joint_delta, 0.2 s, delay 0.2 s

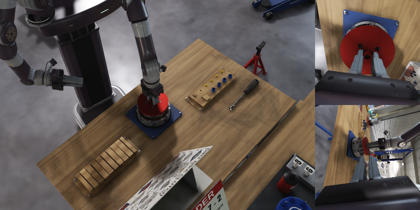R joints 53 43 80 67 -106 -76 81, 315 -179 1039, 56 81 -19, 12 15 98, 12. L joints -15 66 22 53 0 39 -64, 548 57 977, 0 1 -100, 98 17 0, 25. Torso joints 930. Base. Camera 1280 -391 2173, -48 31 -82, 57 82 -2

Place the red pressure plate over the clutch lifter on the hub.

L503509497493507501492475 B500500500
